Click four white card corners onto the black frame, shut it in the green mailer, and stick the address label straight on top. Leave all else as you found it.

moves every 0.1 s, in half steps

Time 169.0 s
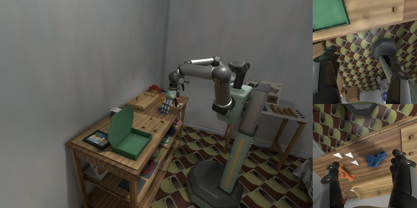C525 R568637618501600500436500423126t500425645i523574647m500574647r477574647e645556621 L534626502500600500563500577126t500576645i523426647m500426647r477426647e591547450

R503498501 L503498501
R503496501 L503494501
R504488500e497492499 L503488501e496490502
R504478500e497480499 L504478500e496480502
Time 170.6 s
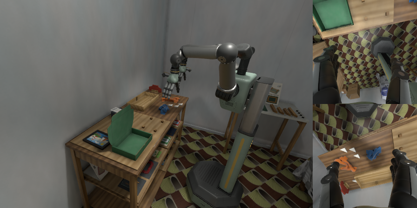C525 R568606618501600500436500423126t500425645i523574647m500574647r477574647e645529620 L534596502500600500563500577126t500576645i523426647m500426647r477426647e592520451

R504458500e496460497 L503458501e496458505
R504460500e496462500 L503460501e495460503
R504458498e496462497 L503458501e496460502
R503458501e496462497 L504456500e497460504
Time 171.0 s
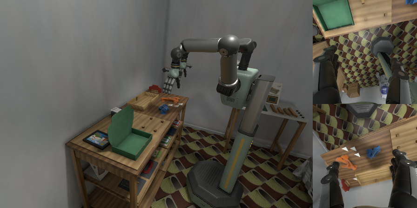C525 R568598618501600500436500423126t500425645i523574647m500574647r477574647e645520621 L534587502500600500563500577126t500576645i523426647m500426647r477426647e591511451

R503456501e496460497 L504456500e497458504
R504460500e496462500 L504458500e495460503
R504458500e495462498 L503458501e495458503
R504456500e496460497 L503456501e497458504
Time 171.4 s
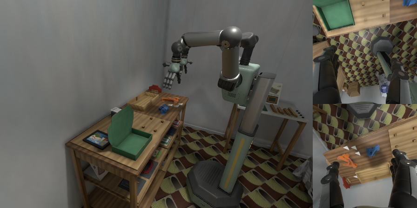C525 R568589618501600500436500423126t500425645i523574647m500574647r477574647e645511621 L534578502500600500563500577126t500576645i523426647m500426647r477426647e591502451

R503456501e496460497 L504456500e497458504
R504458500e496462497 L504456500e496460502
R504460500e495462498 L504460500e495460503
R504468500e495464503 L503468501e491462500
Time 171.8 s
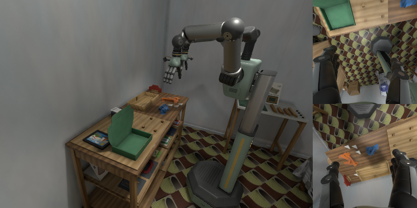C525 R568580618501600500436500423126t500425645i523574647m500574647r477574647e645502621 L534570502500600500563500577126t500576645i523426647m500426647r477426647e592493451

R503480501e496476505 L504478500e490474498
R503490501 Le494488501
R504496500 L503496501
hold
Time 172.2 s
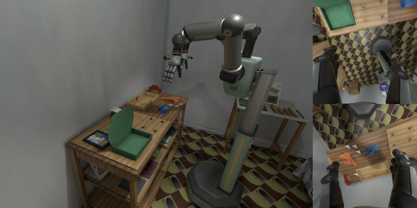C525 R568579618501600500436500423126t500425645i523574647m500574647r477574647e645498621 L534568502500600500563500577126t500576645i523426647m500426647r477426647e591489450

hold
hold
B501501501
B503504506
B507510514
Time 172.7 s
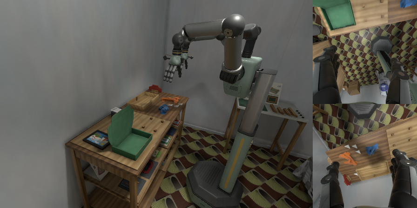C525 R567578617501600500437500423126t500425645i523574647m500574647r477574647e643498621 L534568501500600500563500578126t500576645i523426647m500426647r477426647e590489449

B512517523
B517523532
B522529541
B526535548
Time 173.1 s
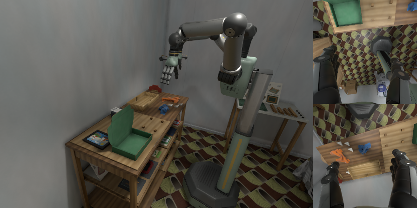C525 R548578604501600500444500417126t500425645i523574647m500574647r477574647e623499614 L526568485500600499555501583126t500576645i523426647m500426647r477426647e587489439

B528540554
B531546562
B533549568
B536552572
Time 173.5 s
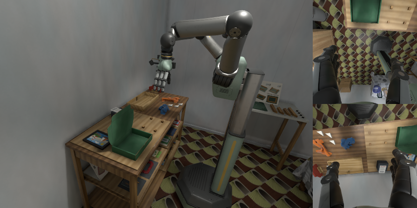C525 R514578573501600500460500408126t500425645i523574647m500574647r477574647e587498597 L514568452500600499539500592126t500576645i523426647m500426647r477426647e583489417

B537555575
B539557578
B539559580
B539559580
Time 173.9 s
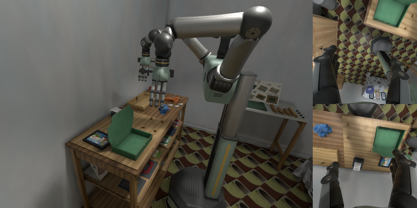C525 R480579524501600500482500402126t500425645i523574647m500574647r477574647e546498565 L508568406500600500517500599126t500576645i523426647m500426647r477426647e583489389

B540560581
B539558579
B537556576
B537554574
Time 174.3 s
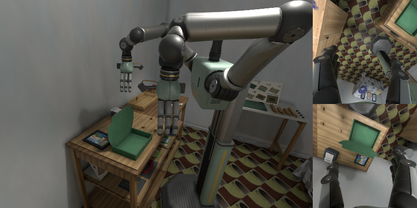C525 R459578467501600501506501400126t500425645i523574647m500574647r477574647e513498522 L514568359500600500493500600126t500576645i523426647m500426647r477426647e591489361

B535550569
B532546563
B529542558
B525536550
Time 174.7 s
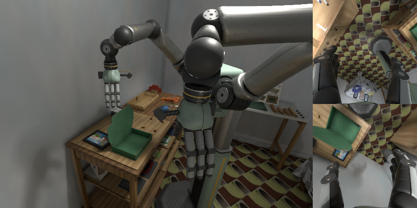C525 R451578418501600501525501403126t500425645i523574647m500574647r477574647e493498484 L526568323500600500474500597126t500576645i523426647m500426647r477426647e602489340

B522531544
B519526536
B514519527
B509513518
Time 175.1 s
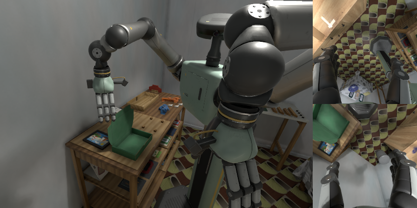C525 R452578390500600501536501407126t500425645i523574647m500574647r477574647e486498460 L537568304500600500463500593126t500576645i523426647m500426647r477426647e610489329

B505506509
hold
hold
hold
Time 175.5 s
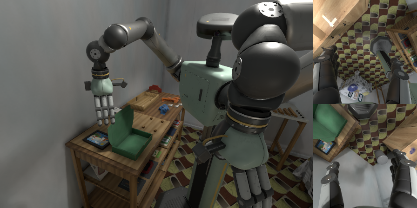C525 R452578387501600501537500407126t500425645i523574647m500574647r477574647e485498457 L538568302500600500462500592126t500576645i523426647m500426647r477426647e611489328

hold
hold
R492532502
R483566511500502500500
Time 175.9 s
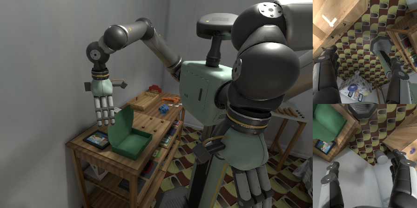C525 R451581386500600501538501407126t500425645i523574647m500574647r477574647e484500456 L539568301500600500462500592126t500576645i523426647m500426647r477426647e610489327

R474596519500508500500
R467616518498514501500
R467624518498518501500e452570499
R467624515498520501500e459570495 L502498504
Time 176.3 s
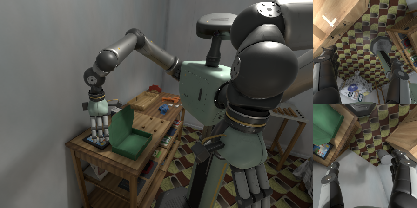C525 R445605390501600501529501404126t500425645i523574647m500574647r477574647e473512457 L538568302500600500462500592126t500576645i523426647m500426647r477426647e611489328

R467624515498520501500
R469624514498518501500
R467626515498518501500
R464624517498520501500
